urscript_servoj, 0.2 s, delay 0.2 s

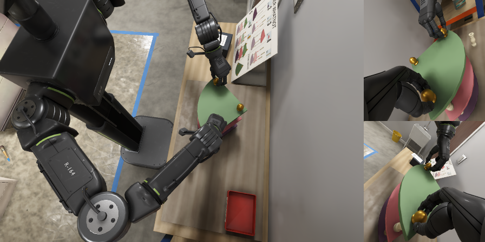R joints 93 43 -109 100 104 -39 -26, 508 -91 262, 0 -2 -100, 28 96 -2, 19, tips 14 21 105, 21 53 106, 6 53 105, -8 33 49, -18 34 44. L joints 96 49 -112 111 70 -38 28, 506 118 262, -2 1 -100, -71 70 2, 19, tips 12 -23 104, 20 -55 105, 5 -55 105, -8 -34 49, -18 -33 44. Torso joints 925. Base. Camera 491 -308 941, -14 32 -94, 98 17 -8
servoj([1.6217, 0.7528, -1.9018, 1.7440, 1.8216, -0.6834, -0.4623]) # right
rq_move(194) # right
set_thumb([0.014, 0.021, 0.105]) # right
set_index([0.021, 0.053, 0.106]) # right
set_middle([0.006, 0.053, 0.105]) # right
set_ring([-0.008, 0.033, 0.049]) # right
set_little([-0.018, 0.034, 0.044]) # right
servoj([1.6677, 0.8527, -1.9625, 1.9432, 1.2245, -0.6700, 0.4820]) # left
rq_move(194) # left
set_thumb([0.012, -0.023, 0.104]) # left
set_index([0.020, -0.055, 0.105]) # left
set_middle([0.005, -0.055, 0.105]) # left
set_ring([-0.008, -0.034, 0.049]) # left
set_little([-0.018, -0.033, 0.044]) # left
set_torso([0.925])
set_base([0.000, 0.000, 0.0000])

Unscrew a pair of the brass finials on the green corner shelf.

servoj([1.4822, 0.5722, -1.6986, 1.3625, 2.1856, -1.2355, -1.4505]) # right
rq_move(241) # right
set_thumb([0.014, 0.033, 0.101]) # right
set_index([0.019, 0.046, 0.104]) # right
set_middle([0.005, 0.048, 0.103]) # right
set_ring([-0.009, 0.034, 0.048]) # right
servoj([1.5672, 0.7462, -1.8451, 2.0624, 0.7635, -1.2365, 1.5280]) # left
rq_move(241) # left
set_thumb([0.015, -0.035, 0.101]) # left
set_index([0.019, -0.048, 0.104]) # left
set_middle([0.005, -0.050, 0.104]) # left
set_ring([-0.009, -0.036, 0.047]) # left
set_little([-0.018, -0.035, 0.042]) # left
set_torso([0.923])
set_base([0.000, 0.000, 0.0003])
